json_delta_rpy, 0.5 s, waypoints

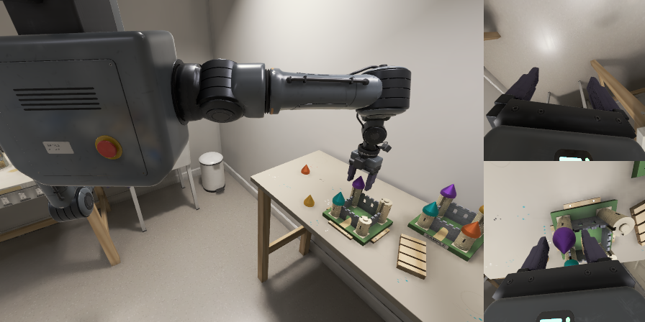R 299 -713 986, 0 0 -100, -82 -57 0, 64. L 419 349 876, 0 0 -100, 0 100 0, 94. Base. Camera -437 -318 1515, 86 6 -51, 5 -100 -3

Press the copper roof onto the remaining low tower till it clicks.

{"right": {"position": {"x": 29.4, "y": 11.6, "z": 50.0}, "rotation": {"roll": 0.2, "pitch": 0.4, "yaw": 0.4}}, "left": {"position": {"x": 0.2, "y": -0.4, "z": -0.5}}, "base": {"forward": -0.1, "left": -0.2, "turn_left": 0.0}}
